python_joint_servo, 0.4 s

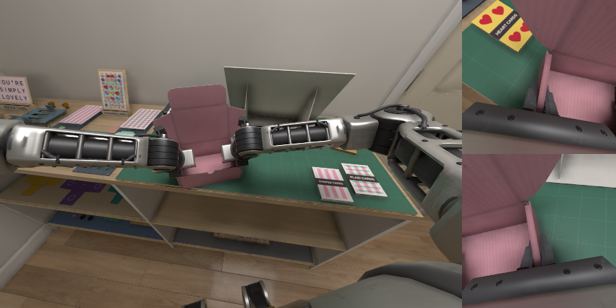R joints 75 39 -95 113 39 -75 83, 491 -123 31, 57 0 -82, 0 -100 -1, 9. L joints 93 24 -115 108 47 -68 100, 494 67 36, 58 0 -81, 0 -100 0, 10. Torso joints 419. Base. Head -14 45. Camera 116 -19 435, 69 -17 -71, -24 -97 0
right.servo_j([1.314, 0.681, -1.655, 1.970, 0.684, -1.306, 1.451])
right.gripper.move(0.009)
left.servo_j([1.630, 0.418, -2.010, 1.885, 0.817, -1.184, 1.738])
left.gripper.move(0.010)
torso.move(0.419)
base.move(0.000, 0.000, 0.000)
head.move(-0.238, 0.786)

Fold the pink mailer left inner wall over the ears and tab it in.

right.servo_j([1.308, 0.679, -1.660, 1.962, 0.670, -1.296, 1.454])
right.gripper.move(0.008)
left.servo_j([1.578, 0.403, -2.031, 1.842, 0.775, -1.154, 1.747])
left.gripper.move(0.007)
torso.move(0.418)
head.move(-0.236, 0.785)
